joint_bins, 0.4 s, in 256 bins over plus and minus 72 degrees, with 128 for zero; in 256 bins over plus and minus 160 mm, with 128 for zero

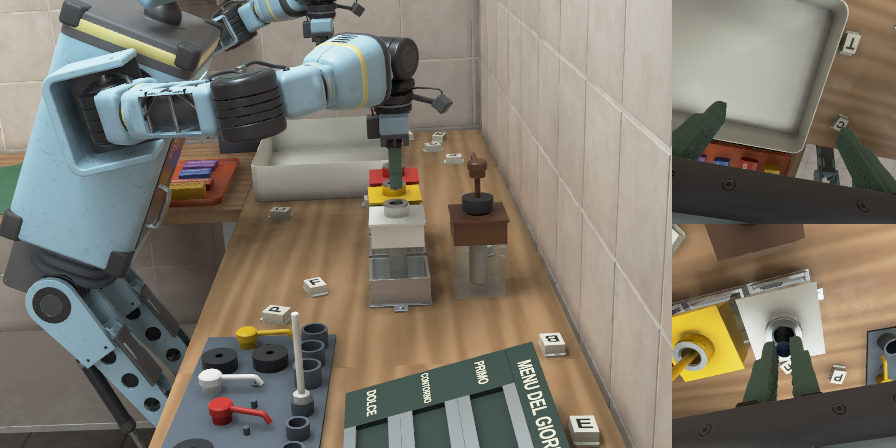R joints 125 45 -94 98 -82 92 -127, 520 -242 212, 0 1 -100, -1 -100 -1, 13. L joints 120 78 -70 117 103 -112 41, 383 404 291, 0 0 -100, -2 -100 0, 110. Torso joints 426. Base. Camera 481 -1792 684, -4 94 -33, 100 2 -6

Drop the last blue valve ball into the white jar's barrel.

127 128 123 129 126 123 128 0 128 128 128 128 128 128 128 255 127 128 128 128
